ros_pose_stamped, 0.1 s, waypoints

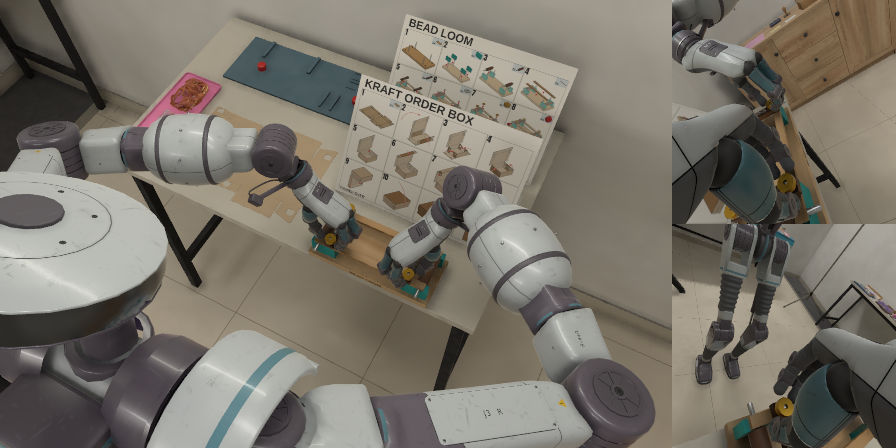R 538 -207 900, 0 0 -100, -71 70 0, 28, tips 21 34 153, 34 82 155, 9 82 155. L 543 -13 899, 0 -1 -100, -8 100 0, 28, tips 22 -34 153, 34 -82 154, 9 -82 154. Base. Camera -41 -398 2068, 45 28 -85, 47 -88 -5
right_pose: {position: {x: 0.5380, y: -0.2067, z: 0.9005}, orientation: {x: -0.385, y: 0.923, z: 0.001, w: 0.000}}
right_gripper: {position: 0.0277}
right_thumb: {thumb_x: 0.0210, thumb_y: 0.0343, thumb_z: 0.1528}
right_index: {index_x: 0.0336, index_y: 0.0824, index_z: 0.1549}
right_middle: {middle_x: 0.0088, middle_y: 0.0825, middle_z: 0.1548}
left_pose: {position: {x: 0.5426, y: -0.0125, z: 0.8990}, orientation: {x: 0.040, y: -0.999, z: 0.003, w: 0.001}}
left_gripper: {position: 0.0280}
left_thumb: {thumb_x: 0.0217, thumb_y: -0.0336, thumb_z: 0.1534}
left_index: {index_x: 0.0338, index_y: -0.0820, index_z: 0.1545}
left_middle: {middle_x: 0.0088, middle_y: -0.0820, middle_z: 0.1542}
base: {forward: 0.0000, left: 0.0000, turn_left: 0.000}

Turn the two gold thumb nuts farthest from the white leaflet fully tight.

right_pose: {position: {x: 0.5383, y: -0.2066, z: 0.9003}, orientation: {x: -0.385, y: 0.923, z: 0.001, w: 0.000}}
right_gripper: {position: 0.0261}
right_thumb: {thumb_x: 0.0212, thumb_y: 0.0342, thumb_z: 0.1528}
right_index: {index_x: 0.0336, index_y: 0.0794, index_z: 0.1549}
right_middle: {middle_x: 0.0088, middle_y: 0.0805, middle_z: 0.1548}
left_pose: {position: {x: 0.5429, y: -0.0125, z: 0.8989}, orientation: {x: 0.036, y: -0.999, z: 0.002, w: 0.003}}
left_gripper: {position: 0.0259}
left_thumb: {thumb_x: 0.0217, thumb_y: -0.0356, thumb_z: 0.1534}
left_index: {index_x: 0.0338, index_y: -0.0810, index_z: 0.1545}
left_middle: {middle_x: 0.0088, middle_y: -0.0823, middle_z: 0.1535}
base: {forward: -0.0007, left: 0.0002, turn_left: 0.000}
